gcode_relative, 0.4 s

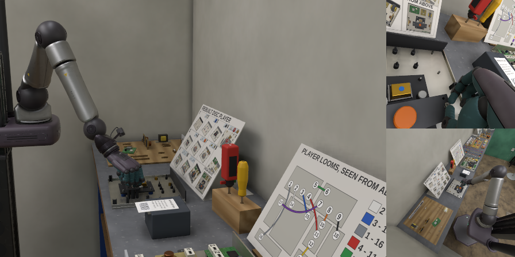R 398 -420 865, 10 3 -99, 74 -67 5, 0, tips 17 35 106, 19 53 108, 7 44 65, -10 42 58, -22 41 52. Base. Camera 225 -1802 1368, 26 94 -21, 96 -26 1

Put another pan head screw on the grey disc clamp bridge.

G91 G1 X0.0 Y0.0 Z0.0 A0.0 B0.0 C0.0 S10.7
M100 (thumb) -0.2 -12.3 2.8
M100 (index) -0.8 15.3 1.6
M100 (middle) 0.0 0.0 3.7
M100 (ring) 0.3 -0.7 2.2
M100 (little) -0.3 0.3 2.7
